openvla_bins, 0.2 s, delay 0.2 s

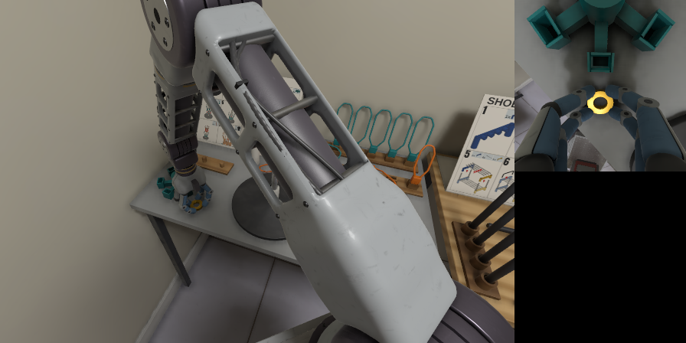R -198 101 787, 0 72 70, 77 -45 46, 13, tips 19 -14 146, 18 15 146, -18 20 146, -18 -19 146. Base. Head -19 44. Camera 593, 0 -72 -69

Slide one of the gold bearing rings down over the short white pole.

132 116 117 128 129 129 0 128 128 128 128 128 128 128 128 128 128 128 128 128 128 128 128 128
